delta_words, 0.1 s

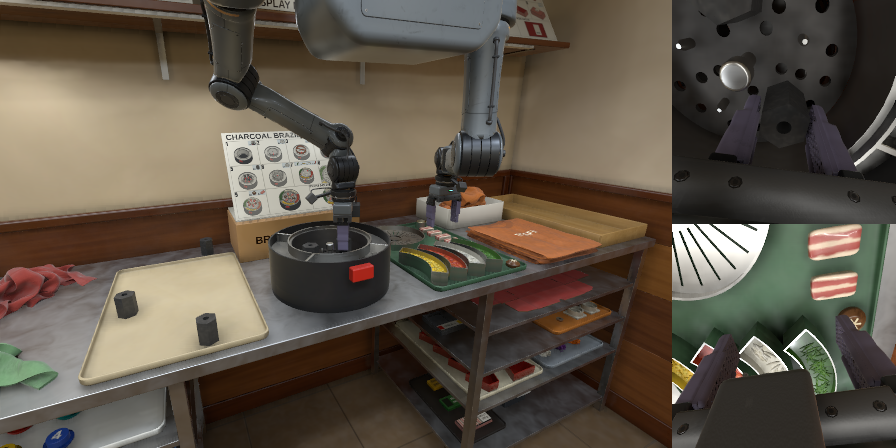R 355 346 1118, 0 100 0, 90 0 44, 94. L 17 345 918, 0 100 0, 8 0 100, 44. Base. Camera 448, 0 30 95, 100 1 0

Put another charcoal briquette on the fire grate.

L up 10 tipaway 0 open 9 B500500500
